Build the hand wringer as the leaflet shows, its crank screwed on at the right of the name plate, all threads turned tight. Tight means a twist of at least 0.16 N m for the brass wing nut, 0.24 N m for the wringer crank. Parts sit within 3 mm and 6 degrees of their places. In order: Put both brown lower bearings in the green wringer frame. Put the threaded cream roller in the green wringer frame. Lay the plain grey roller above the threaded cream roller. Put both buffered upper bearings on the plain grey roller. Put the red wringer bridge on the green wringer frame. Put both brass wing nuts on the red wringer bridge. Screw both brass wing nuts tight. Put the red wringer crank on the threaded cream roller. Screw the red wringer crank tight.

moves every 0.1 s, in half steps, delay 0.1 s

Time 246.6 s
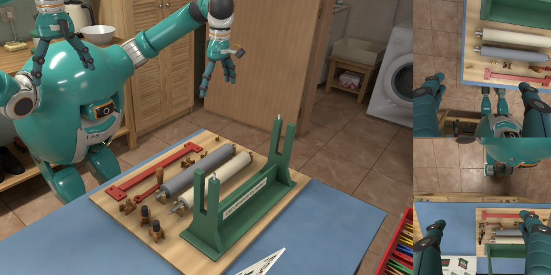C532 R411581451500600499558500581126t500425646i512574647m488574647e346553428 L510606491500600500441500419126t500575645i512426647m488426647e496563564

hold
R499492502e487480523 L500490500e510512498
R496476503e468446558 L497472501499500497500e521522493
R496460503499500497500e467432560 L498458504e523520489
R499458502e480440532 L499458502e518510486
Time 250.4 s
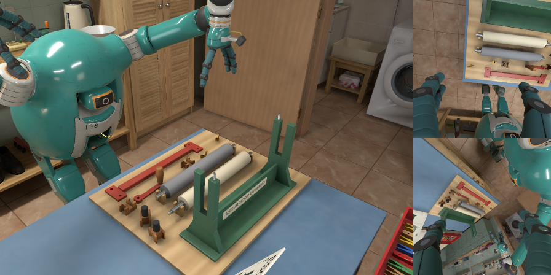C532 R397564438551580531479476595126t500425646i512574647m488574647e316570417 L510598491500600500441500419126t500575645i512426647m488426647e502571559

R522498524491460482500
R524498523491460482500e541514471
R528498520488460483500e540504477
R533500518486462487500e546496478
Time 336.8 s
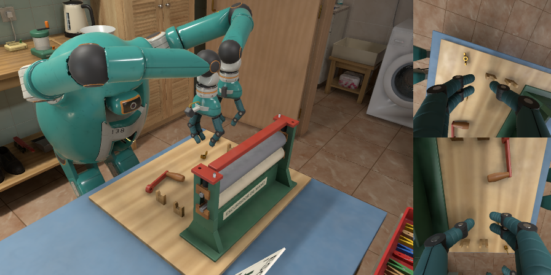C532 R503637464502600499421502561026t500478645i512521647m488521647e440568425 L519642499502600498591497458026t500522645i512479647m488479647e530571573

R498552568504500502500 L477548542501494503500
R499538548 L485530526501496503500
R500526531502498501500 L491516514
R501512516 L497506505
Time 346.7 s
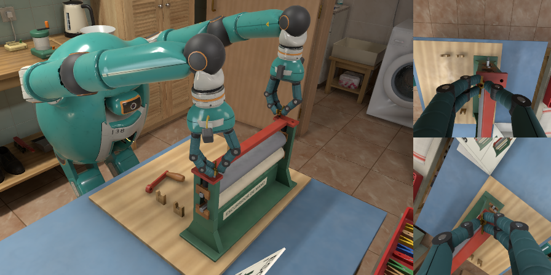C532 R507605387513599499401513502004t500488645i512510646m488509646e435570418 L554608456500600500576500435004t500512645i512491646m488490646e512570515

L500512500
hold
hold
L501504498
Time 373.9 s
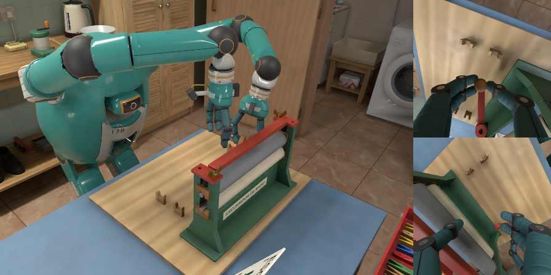C532 R511614437503600498479502598065t500458645i512540646m488540646e436563424 L534643472475595482589515457013t500515645i512485646m488484646e532577553

R524540603504566502500 L591504542450524498500
R524540603504566502500 L589508532451522496500
R526540599502566501500 L583514516450522494500
R524536589502560501500 L579522498449520491500
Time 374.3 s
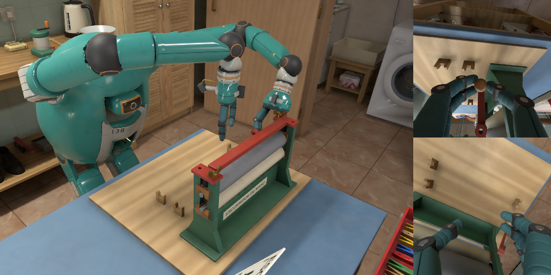C532 R517623460501600500528500596065t500458645i512540646m488540646e445564434 L553644479470583453580495440013t500515645i512485646m488484646e535586572

R520532578502552501500 L577530484448518488500
R514524562503542499500 L572538470451516487500
R511518547503532499500 L565542458451514486500
R508510528500520500500 L555540455456512485500
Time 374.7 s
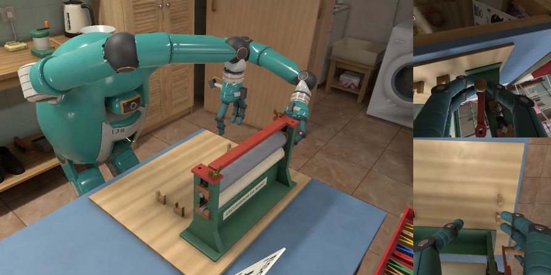C532 R520629476500600501560499580065t500458645i512540646m488540646e451567445 L569651475469564430570465438013t500515645i512485646m488484646e536601572

R505506513500510500500 L546534460464508487500
R500502504 L534526470474504490500
L523518480482502491500
L512510488489502495500
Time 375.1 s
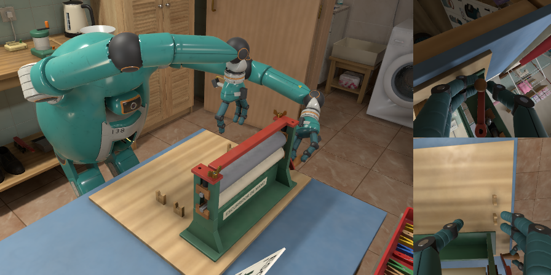C532 R521630478500600501566499575065t500458645i512540646m488540646e453567448 L578658468470548418563446445013t500515645i512485646m488484646e536615559

hold
hold
hold
L500500500
hold
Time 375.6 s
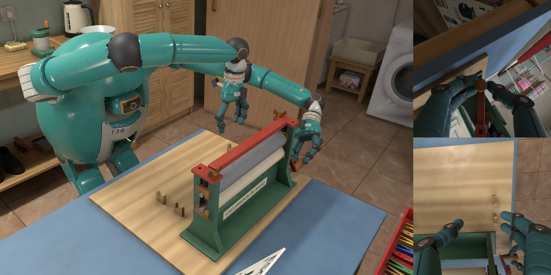C532 R521630478500600501566499575065t500458645i512540646m488540646e453567448 L579659467470546417562443446013t500515645i512485646m488484646e535617555

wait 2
R498500499 L499500497 B500501500
R497500496 L497500496 B500502500
R497500496 L495500496 B500503499
R496500494 L495500496 B500505499
R493500492 L494500495 B500507499
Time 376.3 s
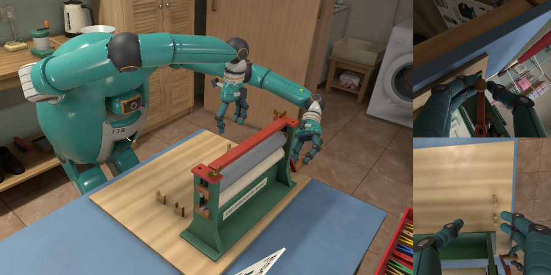C532 R521631478500600501566499575065t500458645i512540646m488540646e453567448 L579659466470546417562443446013t500515645i512485646m488484646e535617556

R492500489e492492489 L492500494 B500508499
R490500489e491488491 L491500491 B500509499
R486500487 L488500488500498500500 B500510499
R486498487500498500500 L486500487 B500511498
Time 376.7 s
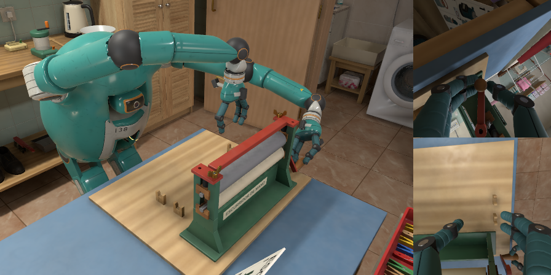C532 R521631478500600501566499575065t500458645i512540646m488540646e453565448 L579659467470546417562443446013t500515645i512485646m488484646e538617559

R485498484 L485500486 B501512498
R485500481 L484500483e501492503 B501513498
R485502481 L485500484 B500514498
R483500481 L484498483 B500515497
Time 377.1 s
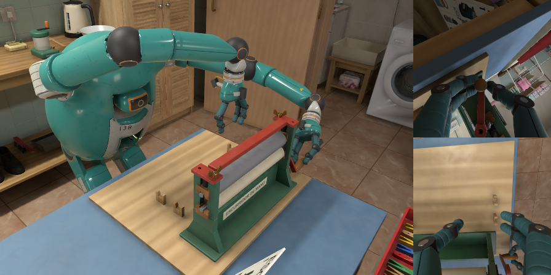C532 R521630478500600501566499575065t500458645i512540646m488540646e453564448 L579659466470547417562443446013t500515645i512485646m488484646e541617564

R480498482 L482498482500498500500 B500516497
R481500480502498501500 L482500482 B500516498
R482502478 L482500482 B500517498
R482500478 L481500480 B501517498
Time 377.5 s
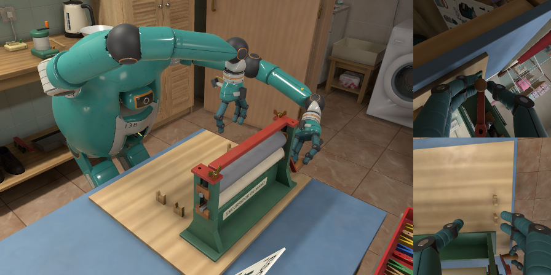C532 R521630478500600501566499575065t500458645i512540646m488540646e453562448 L579659466470547417562443446013t500515645i512485646m488484646e546616569

R481498480 L481500480 B501517497
R481500480499498502500 L481500480500498500500 B500517497
R480500477 L478498481 B500517497
R479500479 L480498482 B500516498
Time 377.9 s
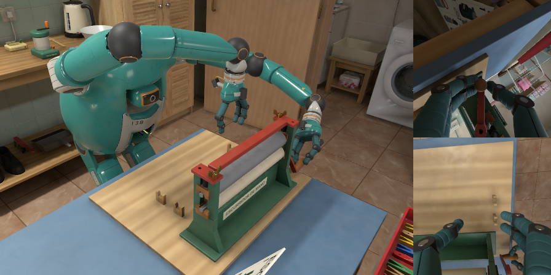C532 R521630478500600502566499575065t500458645i512540646m488540646e453561449 L579659466470547417562443446013t500515645i512485646m488484646e551616573

R481500480 L482500482 B500516498
R482500478500498500500 L483500481499498502500 B500516498
R483500481 L484498483 B501515498
R484500483 L485500486 B501514498
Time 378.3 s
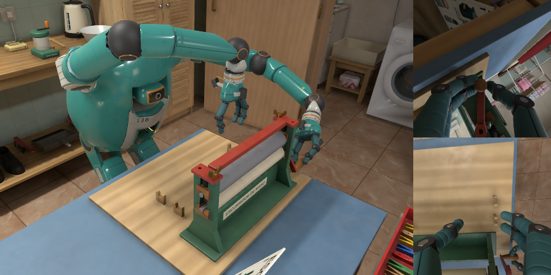C532 R521630478500600501566499576065t500458645i512540646m488540646e453560450 L579659466470546417562443446013t500515645i512485646m488484646e556616576

R485500481 L484500483 B500513498
R486500482 L484500483 B500512498
R486500487 L486500487 B500511498
R488500488 L489500490 B500511498
